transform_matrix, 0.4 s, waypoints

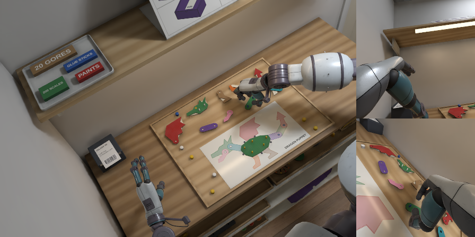R 675 -285 45, 1 0 -100, 97 23 1, 16, tips 24 33 133, 26 84 135, 9 54 93. L 660 268 170, 74 -54 -40, -52 -9 -85, 119, tips 22 14 152, 30 -130 154, 6 -130 154. Base. Camera 26 432 1402, 50 -27 -83, -65 -74 -16
right matrix: -0.232 0.973 0.012 0.675 0.973 0.232 0.001 -0.285 -0.002 0.012 -1.000 0.045; gripper: 0.016; thumb: 0.024 0.033 0.133; index: 0.026 0.084 0.135; middle: 0.009 0.054 0.093
left matrix: -0.420 -0.524 0.741 0.660 -0.837 -0.092 -0.540 0.268 0.351 -0.847 -0.400 0.170; gripper: 0.119; thumb: 0.022 0.014 0.152; index: 0.030 -0.130 0.154; middle: 0.006 -0.130 0.154
base: 0.000 0.000 0.000

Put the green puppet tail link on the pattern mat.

right matrix: -0.228 0.974 0.012 0.674 0.974 0.228 0.000 -0.282 -0.002 0.011 -1.000 0.016; gripper: 0.014; thumb: 0.024 0.035 0.133; index: 0.026 0.083 0.135; middle: 0.008 0.054 0.093
left matrix: -0.420 -0.524 0.740 0.661 -0.837 -0.092 -0.540 0.268 0.351 -0.847 -0.400 0.170
